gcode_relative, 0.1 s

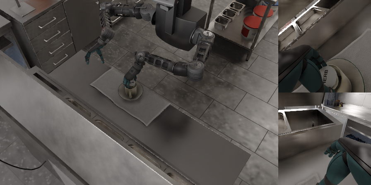R 559 -303 1049, 36 33 -87, 68 -74 0, 92, tips 15 -7 124, 22 100 126, 4 100 125, -13 100 122. L 514 -22 992, 1 0 -100, -99 17 -1, 57, tips 15 -7 125, 21 -78 125, 4 -79 126, -13 -73 122. Camera 1386 809 2436, -46 -40 -79, -63 77 -2

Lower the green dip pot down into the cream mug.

T1 G91 G1 X0.0 Y0.0 Z0.0 A0.0 B0.0 C0.0 S92.6
T2 G91 G1 X0.2 Y-0.2 Z-0.7 A0.0 B0.0 C0.0 S42.0
